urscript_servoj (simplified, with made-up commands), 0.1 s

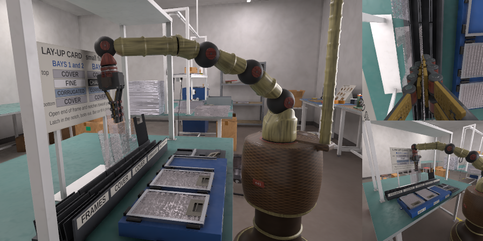R joints 24 50 10 32 3 93 -63, 750 -308 1001, -6 9 -99, -62 78 11, 0. Torso joints 105. Base. Camera 1150 581 1152, -63 -76 -17, -77 64 -2
servoj([0.4250, 0.8703, 0.1723, 0.5639, 0.0585, 1.6237, -1.0940])
rq_move(255)
set_torso([0.105])
set_base([0.000, 0.000, 0.0000])

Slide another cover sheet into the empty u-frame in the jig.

servoj([0.3959, 0.6657, 0.2836, 0.7454, 0.0262, 1.4796, -1.0683])
set_torso([0.106])
set_base([0.000, 0.000, -0.0003])
